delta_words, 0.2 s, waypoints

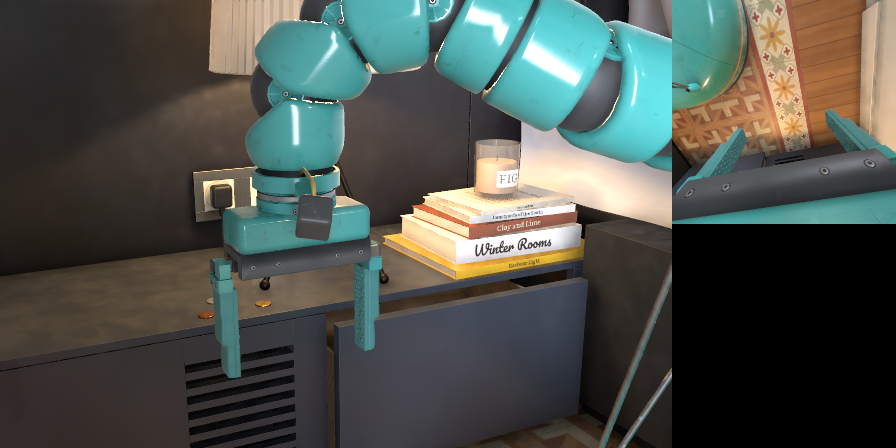R -33 261 593, 0 100 0, -91 0 -42, 110. Camera 380, 0 25 97, 100 1 0

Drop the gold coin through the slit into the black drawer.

R down 6
